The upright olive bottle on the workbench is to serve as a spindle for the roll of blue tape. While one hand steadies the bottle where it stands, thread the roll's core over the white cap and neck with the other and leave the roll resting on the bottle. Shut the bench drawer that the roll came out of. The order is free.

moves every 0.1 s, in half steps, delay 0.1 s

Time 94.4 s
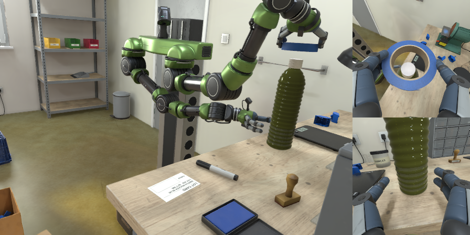C518 R596579490552498415415500448094t500444646i512555647m488556646e495587593 L602500477541554573587500452099t500558646i512445647m488438647e544541487

R511500486497512498500
R505500491t500504500i500496500m500495500
R502498497t500512500i500488500m500488500
R499496502500502500500i500488500m500487500
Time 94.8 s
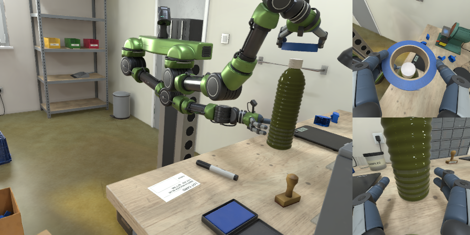C518 R598579487547496412412500453091t500446646i512553647m488553646e498578592 L602500477541554573588500452099t500558646i512445647m488438647e544541487

Rt500511500i500488500m500488500
Rt500501500i500499500m500499500
Rt500502500i500499500m500498500
R497498505t500503500i500499500
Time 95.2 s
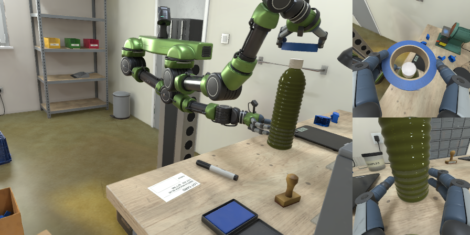C518 R598579486546496411411500454071t500455646i512543647m488544646e498577592 L602500477541554573588500452099t500558646i512445647m488438647e544541487

Rt500506500i500495500m500495500
Rm500494500
Rt500505500i500495500m500494500
Rt500506499i500495500m500494500
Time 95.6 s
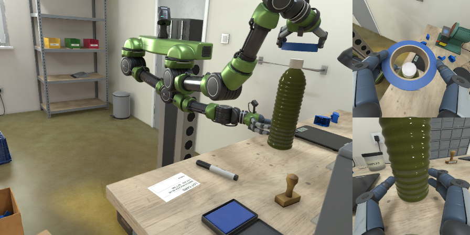C518 R599579486546496411411500454066t500458646i512541647m488541647e498576592 L602500477541554573588500452099t500558646i512445647m488438647e544541487

Rt500506499i500495500m500495500
Rt500506499m500494499 L498500503
Ri500495499m500494499 L498516503
Rt500505500i500495500m500494500 L498534503
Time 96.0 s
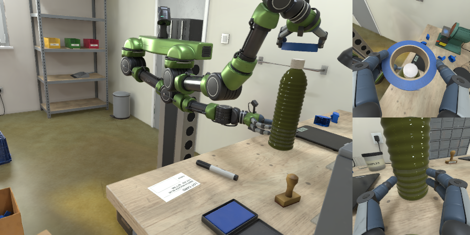C518 R599579486546496411411500454058t500462645i512538647m488537646e498576592 L602500477541554573588500452099t500558646i512445647m488438647e544542487

Rt500505500i500495499m500495500 L501558503
L501576503
Rt500503500i500497500 L501582503
L501580503
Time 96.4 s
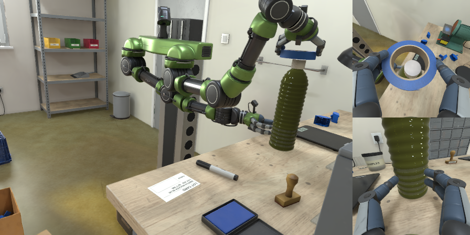C518 R599579486546497411411500454052t500465645i512534646m488535646e498576591 L602509477541554573587500451099t500558646i512445647m488438647e544553486

L501564503
Rt500501500i500499500m500498500 L498548503
L498532503
Rm500499500 L498524503
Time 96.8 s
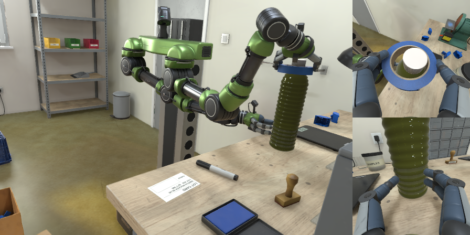C518 R599579486546497411411500454052t500465645i512534647m488534646e498576592 L602520477541554573587500451099t500559646i512446647m488439647e544562487

Rt500500501 L500516504
hold
hold
Rt500501499
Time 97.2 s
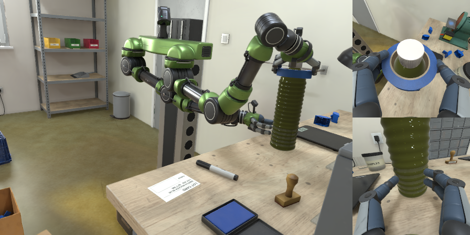C518 R598579486546496411411500454052t500465646i512533646m488533646e498576592 L602522477541554573587499452099t500559646i512446647m488439647e544564487

Rt500498499i500503500m500503500
Rt500497499i500504500
Rt500497500m500503500
Ri500502500
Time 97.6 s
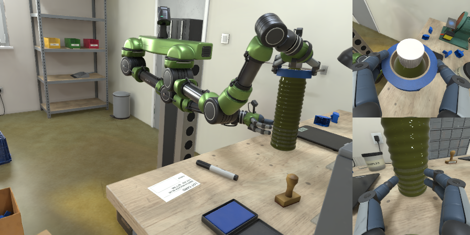C518 R598579486546496411411500454055t500463645i512536646m488535646e498576591 L602522477541554573587499452099t500559646i512446647m488439647e544564487

hold
L501504503
hold
hold
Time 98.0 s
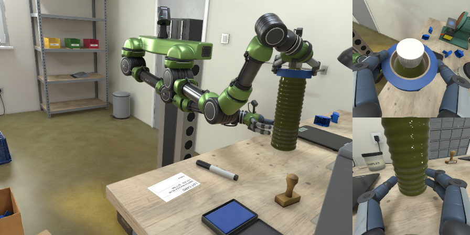C518 R598579486546496411411500454057t500462645i512537646m488536646e498576591 L602522477541554573587499452099t500559646i512446647m488439647e544564487

hold
hold
hold
hold
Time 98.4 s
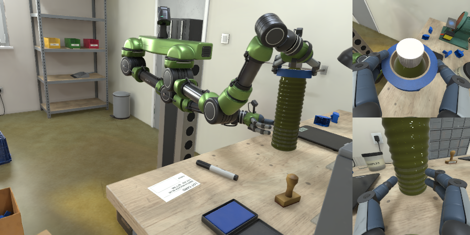C518 R598579486546496411411500454057t500462645i512537646m488536646e498576591 L602522477541554573587499452099t500559646i512446647m488439647e544564487

hold
hold
hold
hold
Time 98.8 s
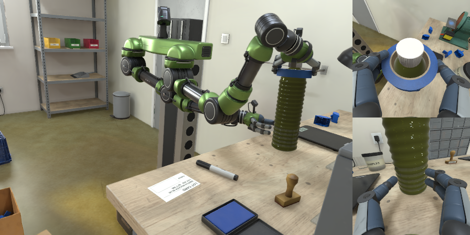C518 R598579486546496411411500454057t500462645i512537646m488536646e498576591 L602522477541554573587499452099t500559646i512446647m488439647e544564487

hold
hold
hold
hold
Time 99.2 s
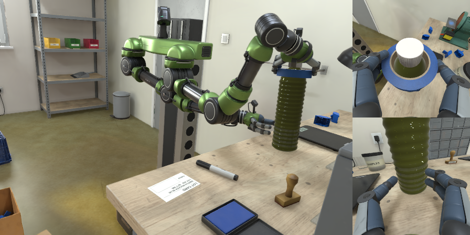C518 R598579486546496411411500454057t500462645i512537646m488536646e498576591 L602522477541554573587499452099t500559646i512446647m488439647e544564487

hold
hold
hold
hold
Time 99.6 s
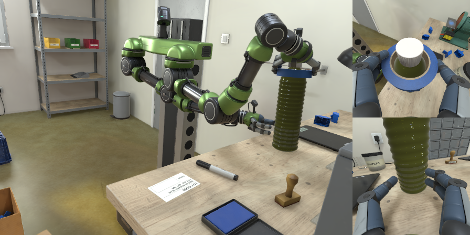C518 R598579486546496411411500454057t500462645i512537646m488536646e498576591 L602522477541554573587499452099t500559646i512446647m488439647e544564487

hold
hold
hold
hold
